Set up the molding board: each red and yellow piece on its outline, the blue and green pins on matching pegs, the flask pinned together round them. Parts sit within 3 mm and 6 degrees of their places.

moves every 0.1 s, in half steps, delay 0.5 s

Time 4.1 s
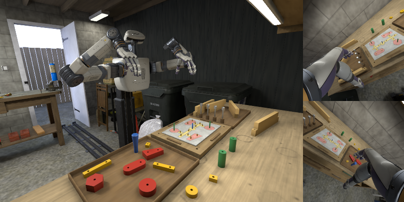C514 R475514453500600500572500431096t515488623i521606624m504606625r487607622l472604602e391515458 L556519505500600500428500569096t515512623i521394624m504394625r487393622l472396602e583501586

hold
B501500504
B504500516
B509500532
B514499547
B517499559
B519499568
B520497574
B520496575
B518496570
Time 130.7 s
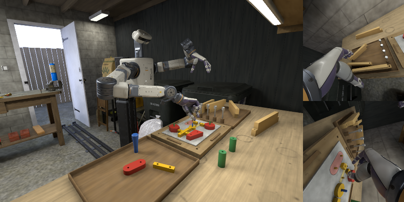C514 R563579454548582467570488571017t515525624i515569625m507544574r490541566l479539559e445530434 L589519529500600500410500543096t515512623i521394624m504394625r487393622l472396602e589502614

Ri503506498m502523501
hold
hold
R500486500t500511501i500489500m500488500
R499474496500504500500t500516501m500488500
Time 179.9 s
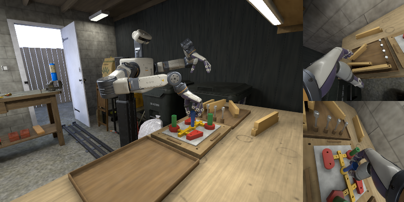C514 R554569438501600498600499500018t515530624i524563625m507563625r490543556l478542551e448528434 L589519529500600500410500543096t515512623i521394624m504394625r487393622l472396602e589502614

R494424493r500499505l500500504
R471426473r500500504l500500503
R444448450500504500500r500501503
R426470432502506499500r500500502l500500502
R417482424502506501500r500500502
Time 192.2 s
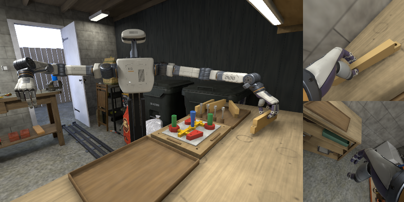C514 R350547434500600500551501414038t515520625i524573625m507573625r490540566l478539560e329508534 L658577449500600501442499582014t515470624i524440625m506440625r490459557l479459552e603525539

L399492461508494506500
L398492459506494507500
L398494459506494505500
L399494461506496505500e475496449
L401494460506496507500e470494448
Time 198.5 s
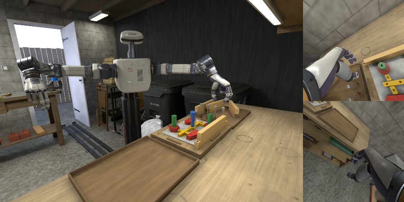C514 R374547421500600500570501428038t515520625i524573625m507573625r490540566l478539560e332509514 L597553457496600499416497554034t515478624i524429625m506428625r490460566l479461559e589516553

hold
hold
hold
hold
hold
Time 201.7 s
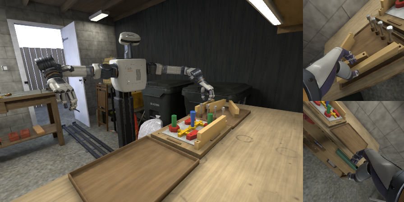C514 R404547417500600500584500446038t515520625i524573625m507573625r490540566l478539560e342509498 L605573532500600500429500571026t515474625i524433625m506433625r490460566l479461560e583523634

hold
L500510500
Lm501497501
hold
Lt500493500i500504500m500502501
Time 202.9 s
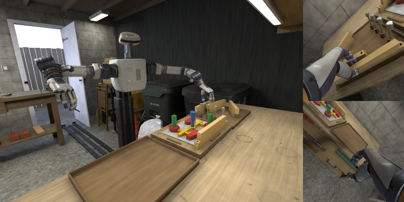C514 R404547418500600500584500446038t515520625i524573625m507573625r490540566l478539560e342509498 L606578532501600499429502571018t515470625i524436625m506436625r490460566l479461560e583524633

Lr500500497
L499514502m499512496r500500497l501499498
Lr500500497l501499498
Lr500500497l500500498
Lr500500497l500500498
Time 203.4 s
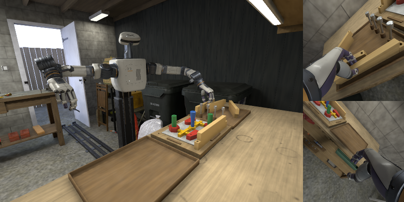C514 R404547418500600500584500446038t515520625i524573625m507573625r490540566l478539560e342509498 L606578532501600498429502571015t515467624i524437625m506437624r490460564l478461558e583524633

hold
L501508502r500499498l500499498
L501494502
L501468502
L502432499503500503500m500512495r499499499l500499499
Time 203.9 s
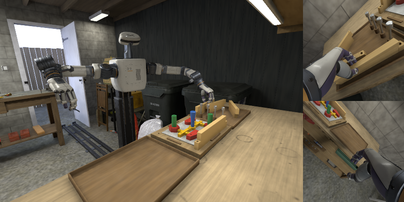C514 R404547418500600500584500446038t515520625i524573625m507573625r490540566l478539560e342509498 L606578532502600498429502571014t515467624i523437625m506437625r490460560l479460554e583524633

L497404497
L490388493500500500500
L474400476498500499500r500499499
L453424453495500497500e509480458
L433462436495500497500e509486439
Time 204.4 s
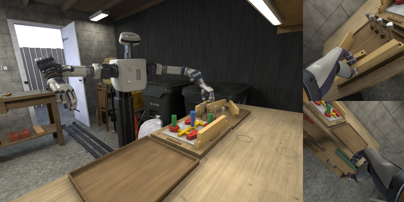C514 R405547417499600500584501446038t515520625i524573625m507573625r490540566l478539560e342509498 L606572532500600500429500571014t515467624i523437625m506437625r490459557l478459552e583522633

L424490426494500495500
L419508424494500495500
L419516422493502496500
L419518424493502496500
L420518425493500496500
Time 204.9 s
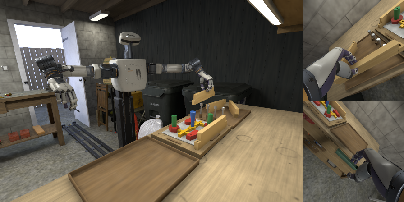C514 R404547418499600500584501446038t515520625i524573625m507573625r490540566l478539560e342509498 L599552526501600498429502571014t515467624i523437625m506437625r490458556l478458551e584518629

L419516424491500496500e487508414
L421514423493500496500
L422514425493500496500
L420516425493500496500
L420516425493500496500
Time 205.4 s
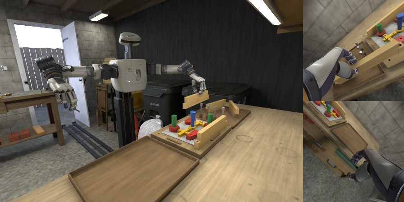C514 R404547417499600500584501446038t515520625i524573625m507573625r490540566l478539560e342510498 L579555506505600493430509571014t515467624i523437625m506437625r490458556l478458551e585520609

L419516424493500496500e457510410
L419516424491500496500e452508414
L422516425490502495500e447510418
L425522430493502496500e445516424
L434530438493500496500e446520435
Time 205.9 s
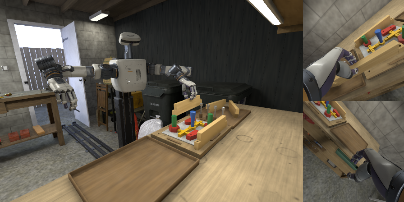C514 R404547417499600500584501446038t515520625i524573625m507573625r490540566l478539560e342509498 L559559487508599486430516570014t515467624i523437625m506437625r490458556l478458551e580523586

L452534456e457520454
L475532478t502475490r500499500
L494522495
L501512502
hold
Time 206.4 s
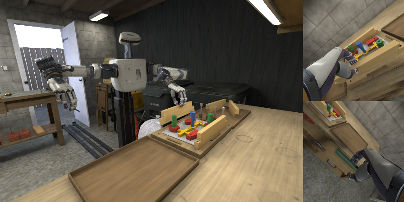C514 R404547417499600500584501446038t515520625i524573625m507573625r490540566l478539560e342509498 L540565467512597480431522569014t515467624i523437625m507437625r490458556l478458551e567526564

hold
hold
L501498502498500499500
L503500503494496500500
L501502504494496500500
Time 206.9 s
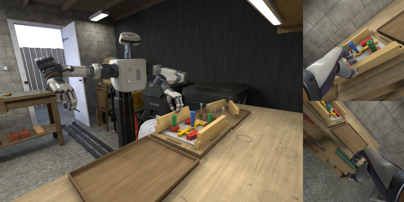C514 R404547417499600500584501446038t515520625i524573625m507573625r490540566l478539560e342509498 L535571463513597479431524569014t514467624i523438625m507437625r490457556l478458551e561530558

L499504502
L497504503
L495502504
L499500502503500503500
L503500497509500508500
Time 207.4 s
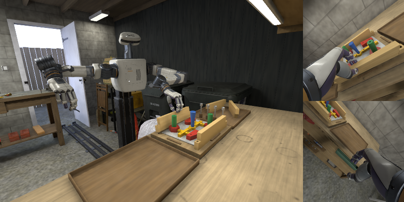C514 R404547417500600500584500446038t515520625i524573625m507573625r490540566l478539560e342509498 L535571463514596477431526567014t514467624i523438625m507437625r490457556l478458551e561531559

L507500494512500511500
L506500492512500511500
L508500491510500512500
L508500491510500512500
L507500494509500510500
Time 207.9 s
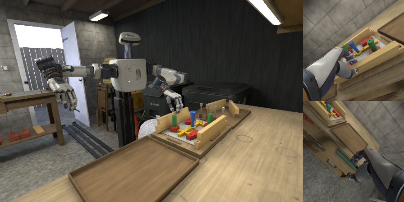C514 R404547417500600500584500446038t515520625i524573625m507573625r490540566l478539560e342509498 L535572463513597478430525567014t514467624i523438625m507437625r490457556l478458551e561532559

L507500494509500508500
L505502496506500505500
Lt504475490m499513494
L500500500501500502500
hold
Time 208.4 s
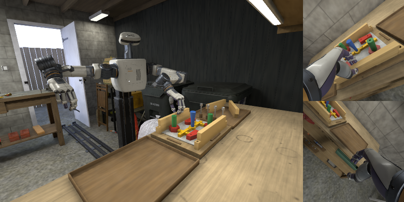C514 R404547417499600500584501446038t515520625i524573625m507573625r490540566l478539560e342509498 L537573462503599487428511569014t514467624i523438625m507437625r490457556l478458551e560531557

hold
Lt502481493i499510497m499510496
Lt501493498i500503499m500503499
L500498500t500501500i500499500m500499500
L500496500t500503500i500497500m500497500
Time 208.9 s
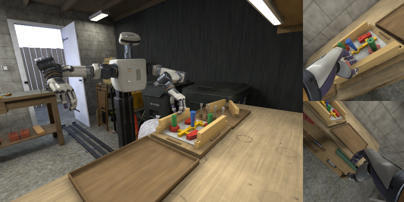C514 R404547417500600500584500446038t515520625i524573625m507573625r490540566l478539560e342509498 L537573461499600491428506569014t515467624i523438625m506438625r490457556l478458551e559531557

L500488500t500504500i500495500m500495500
L503476503t500516500i500485500m500485500r500501502l501502502e507480502
L514454513501500498500t501513500i500488500m500488500r500502506l501503503
L530440525i500494500m500494500r500501504l500502505
L555452544504502499500
L574474562506506498500r500500502l500500503
L587492568508506498500e558488577
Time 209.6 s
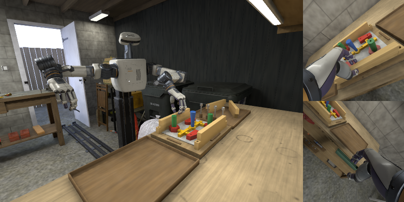C514 R404547417500600500584500446038t515520625i524573625m507573625r490540566l478539560e342509498 L537571461499600491428506569024t514472624i524433625m506432625r490457556l478458551e559530557

L590498572507506496500r500500502l501500502
L587502570507504496500r500500502
L585502571507504496500r500500502l500500502
L585502569505506496500
L588502572505506496500r500501501e533490584
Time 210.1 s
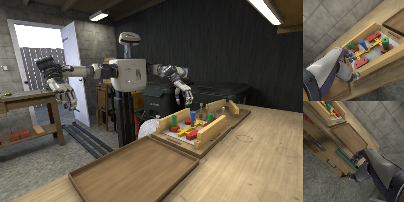C514 R404547417500600500584500446038t515520625i524573625m507573625r490540566l478539560e342509498 L549561471501600493430506571045t515483624i524423625m506423625r490459562l478461557e568524564

L588504572507504496500r500501501
L587502570507504496500
L585502569507506496500
L585502571505506496500
L588502572505504496500
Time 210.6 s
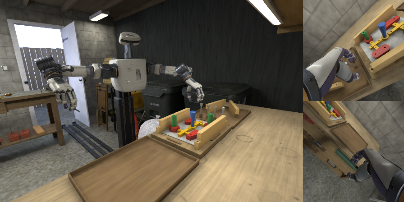C514 R404547417500600500584500446038t515520625i524573625m507573625r490540566l478539560e342509498 L572562489505600498433504574045t515484624i524423625m506423625r490459565l478461560e579523585

L585502571505504496500e505488574
L587502570507504496500
L587502570507506496500
L585506571505506496500
L583508570505506494500
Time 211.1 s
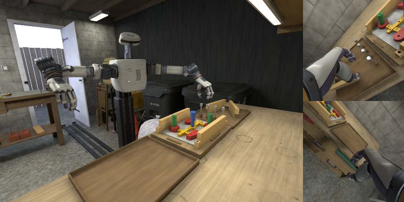C514 R404547417500600500584500446038t515520625i524573625m507573625r490540566l478539560e342509498 L594562508508600504437502577045t515484624i524423625m506423625r490460566l478461560e584522606

L572526560505504494500
L555542546503502497500
L530546525
L513536509
L500520500
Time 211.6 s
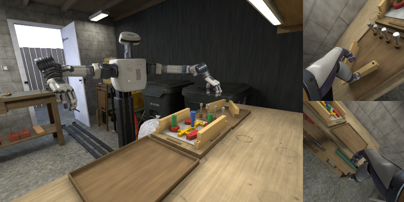C514 R404547417500600500584500446038t515520625i524573625m507573625r490540566l478539560e342508498 L616563526512599508440500580045t515484624i524423625m506423625r490460566l478461560e585520623

L498508501
hold
hold
hold
L499508498t500495500i500505500m500504500
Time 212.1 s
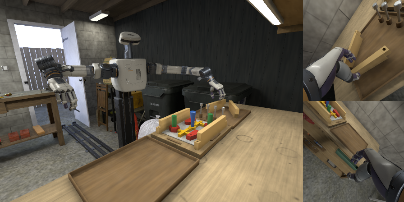C514 R404547417500600500584500446038t515520625i524573625m507573625r490540566l478539560e342508498 L626572534514599510442500581045t515484624i524423625m506423625r490460566l478461560e584522629

L499518496502502499500
L499536498t500495500i500505500m500504500
L500544500500500500500t500496500i500505500m500504500e501506496
L500542500t500496500i500504500m500504500
L500526500t500496500i500505500m500504500
L498514501t500496500i500505500m500504500
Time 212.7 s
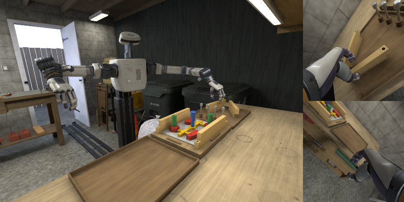C514 R404547417500600500584500446038t515520625i524573625m507573625r490540566l478539560e342508498 L626573534514599510442500581043t515482624i524425625m506424625r490460566l478461560e584523629

Lt499496500i500505500m500504500
Lt499496500i500505500m500504500
Lt500496500i499500500m500504500
Lt500496500i500499500m500504500
Lt500495500m500504500
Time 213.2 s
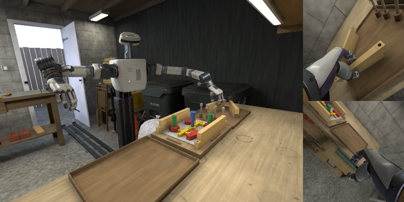C514 R404547417500600500584500446038t515520625i524573625m507573625r490540566l478539560e342509498 L625582534514598510442500582028t515475624i524433625m506431625r490460566l478461560e584525628

Lt500495499i500503499m500502499
Lt501486495i499509498m500506497r500500498l501499498
Lt503477491i498513496m499511495r500500497
Lt503475490i498513496m499513494r500500497l501500497
Lt503475490i498514495m499513494r500500497l501500497
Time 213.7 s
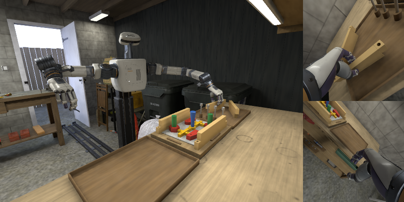C514 R404547417500600500584500446038t515520625i524573625m507573625r490540566l478539560e342509498 L625582534514598510442500581018t515470625i524436626m506437625r490460566l478461560e584525629

L500492500r500500497
L502480499r500500497l500500498
L501458498r500500497l500500498
L499432498
L493410490499506498500r500499498l500499498
L483402476498516499500
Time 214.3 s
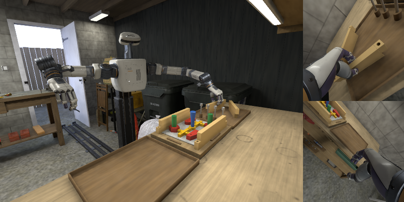C514 R404547417500600500584500446038t515520625i524573625m507573625r490540566l478539560e342509498 L625582534514598510442500581014t515467624i524438625m506438625r490460562l479461556e584525629

L468414453496528499500
L456434434494540500500r499499499l500499499
L450456421494550500500e506490455
L446470414492554500500e504496449
L445476412490554503500r500499499l500499499e502500443
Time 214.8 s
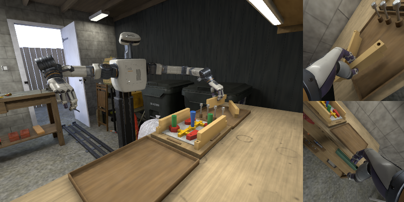C514 R404547417499600500584501446038t515520625i524573625m507573625r490540566l478539560e342509498 L625570533514598510443500582014t515467624i524438625m505438625r490460558l479460553e584522629

L443480412490554503500e500502437
L443478412492554502500
L443476410492554502500
L445478410493556504500
L445480412493556504500
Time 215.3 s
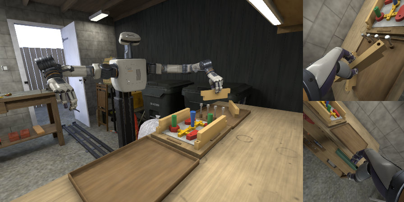C514 R404547417499600500584501446038t515520625i524573625m507573625r490540566l478539560e342509498 L615555516517599499475505597014t515467624i524438625m505438625r490458557l478459552e585519620

L445480412493556506500
L447482411493554506500
L449500417493550506500
L456528427495544504500
L467554445497534503500
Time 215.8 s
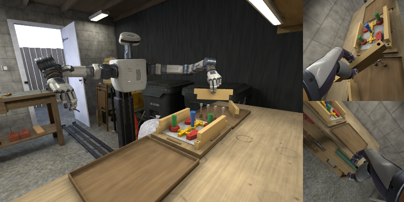C514 R404547417499600500584501446038t515520625i524573625m507573625r490540566l478539560e342509498 L600550493510599486523511597014t515467624i524438625m505438625r490458556l478458551e584520600

L483572470499518502500
L495576491500506500500
L503560503
L501534502
hold
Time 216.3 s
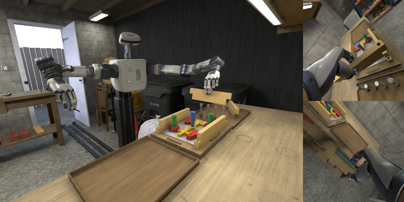C514 R404547417499600500584501446038t515520625i524573625m507573625r490540566l478539560e342509498 L586551470496598479565519574014t515467624i524438625m505438625r490458556l478458551e568520565

hold
L500498500
hold
hold
hold
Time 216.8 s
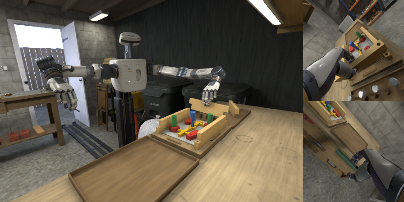C514 R404547417499600500584501446038t515520625i524573625m507573625r490540566l478539560e342509498 L584565468494598479568519570014t515467624i524438625m505438625r490458556l478458551e565525562

hold
L500502500499502504500
L502508499500502506500
L499510498
L499510498
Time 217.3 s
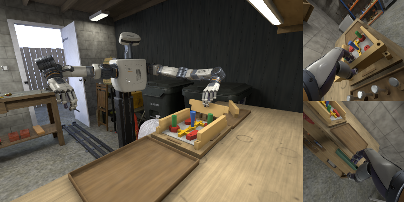C514 R404547417500600500584501446038t515520625i524573625m507573625r490540566l478539560e342509498 L584565468494598479568519571014t515467624i524438625m505438625r490458556l478458551e565525562

L500510500498500499500
L502510499497500497500
L501510502496500495500
L498508501494500495500
L494508502494500495500t502476490i497514495m500513494r500499500e519514524
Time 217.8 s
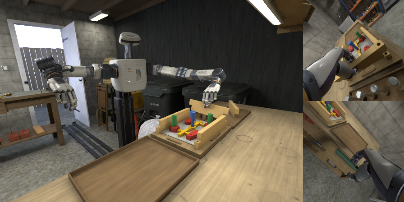C514 R404547417499600500584501446038t515520625i524573625m507573625r490540566l478539560e342509498 L584567467491597479568521570014t515467624i524438625m505438625r490458556l478458551e563525559

L496508501e511506518
L494508502498500499500
L496512501498500499500
L496510499
L498510499
